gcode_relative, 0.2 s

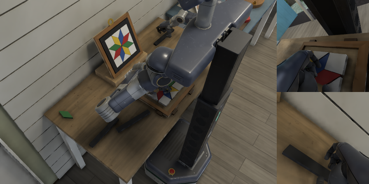R 446 -388 21, 0 0 -100, 100 -4 0, 28, tips 16 17 107, 16 77 108, 6 44 74, -10 40 66, -22 39 59. L 165 52 30, -2 4 -100, 71 71 1, 29, tips 16 -17 107, 16 -77 108, 6 -44 70, -10 -40 61, -22 -40 55. Base. Camera -289 823 1243, 37 -47 -80, -78 -62 0

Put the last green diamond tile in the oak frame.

T1 G91 G1 X0.0 Y0.0 Z0.0 A0.0 B0.0 C0.0 S28.3
T2 G91 G1 X10.3 Y13.6 Z6.4 A-0.1 B0.0 C2.7 S28.9
T2 M100 (middle) 0.0 0.2 1.3
T2 M100 (ring) 0.1 0.1 1.6
